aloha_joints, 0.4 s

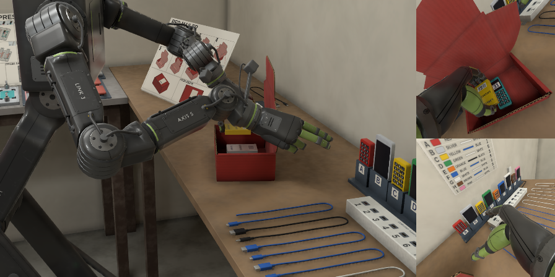R joints 27 45 -34 106 9 -51 115, 605 -242 970, 62 55 -55, 67 -74 2, 96, tips 15 -12 123, 23 106 124, 6 107 125, -10 40 66, -22 39 59. L joints 63 19 -82 108 28 -92 81, 463 -1 906, 0 1 -100, -100 1 0, 65, tips 15 -7 124, 21 -87 125, 4 -87 125, -12 -87 122, -27 -83 109. Torso joints 457. Base. Camera 356 -1595 1471, 2 94 -35, 100 -2 -1
[1.093, 0.334, -1.424, 1.879, 0.489, -1.607, 1.418, 0.67, 0.015, -0.007, 0.124, 0.021, -0.087, 0.125, 0.004, -0.087, 0.125, -0.012, -0.087, 0.122, -0.027, -0.083, 0.109, 0.477, 0.782, -0.592, 1.855, 0.158, -0.897, 2.014, 1.00, 0.015, -0.012, 0.123, 0.023, 0.106, 0.124, 0.006, 0.107, 0.125, -0.010, 0.040, 0.066, -0.022, 0.039, 0.059, 0.457, 0.000, 0.000, 0.000]

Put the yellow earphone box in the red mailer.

[1.095, 0.096, -1.452, 1.609, 0.457, -1.559, 1.429, 0.51, 0.016, -0.032, 0.121, 0.020, -0.073, 0.124, 0.004, -0.081, 0.124, -0.012, -0.084, 0.122, -0.027, -0.083, 0.109, 0.478, 0.781, -0.593, 1.857, 0.156, -0.900, 2.014, 0.99, 0.015, -0.012, 0.123, 0.023, 0.106, 0.125, 0.006, 0.107, 0.125, -0.010, 0.040, 0.066, -0.021, 0.039, 0.059, 0.457, 0.000, 0.000, 0.000]
